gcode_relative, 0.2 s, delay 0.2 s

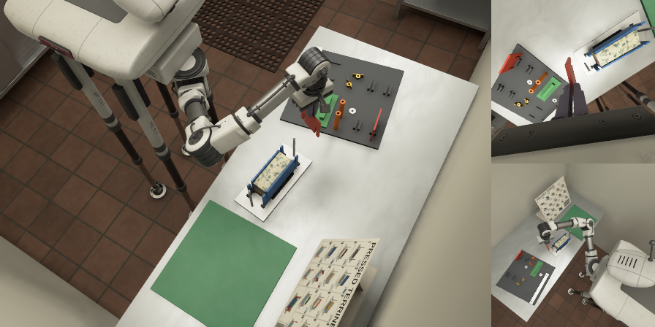R 657 57 273, 1 -1 -100, -44 -90 0, 5. Base. Camera 964 -615 1416, -30 33 -89, 85 53 -9

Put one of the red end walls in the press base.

G91 G1 X-9.9 Y-17.5 Z-8.9 A0.0 B-0.2 C7.0 S0.1
